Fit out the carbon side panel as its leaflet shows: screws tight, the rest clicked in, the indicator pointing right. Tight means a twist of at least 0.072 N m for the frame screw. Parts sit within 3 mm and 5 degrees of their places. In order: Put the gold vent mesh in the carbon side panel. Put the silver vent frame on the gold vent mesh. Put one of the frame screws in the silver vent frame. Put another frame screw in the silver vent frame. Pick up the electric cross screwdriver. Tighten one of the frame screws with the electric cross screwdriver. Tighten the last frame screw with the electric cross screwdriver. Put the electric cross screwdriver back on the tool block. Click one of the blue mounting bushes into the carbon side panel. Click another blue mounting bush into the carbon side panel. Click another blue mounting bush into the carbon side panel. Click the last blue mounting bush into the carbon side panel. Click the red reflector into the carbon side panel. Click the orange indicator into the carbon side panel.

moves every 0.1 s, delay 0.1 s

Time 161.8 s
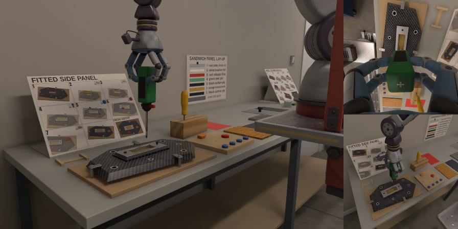C511 R484514457500600499422501562035t518474630i518526630m482526631r482475630e555390444

R517505516
R508504509
hold
R500499500
hold
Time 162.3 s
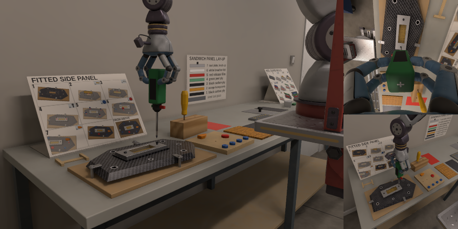C511 R488516462500600499422501562035t518474630i518526630m482526631r482475630e557389445

R500500500
R499505499501500499500
R498509498
R498508498
R500505500
R500505500
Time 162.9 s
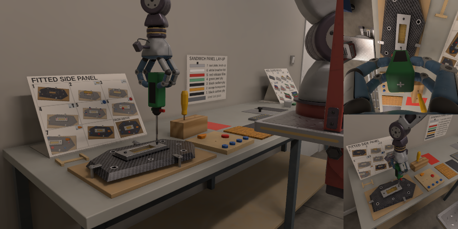C511 R488519461501600500422501562035t518474630i518526630m482526631r482475630e554391446

R500505500
R500506500
R500508500
R501508500
hold
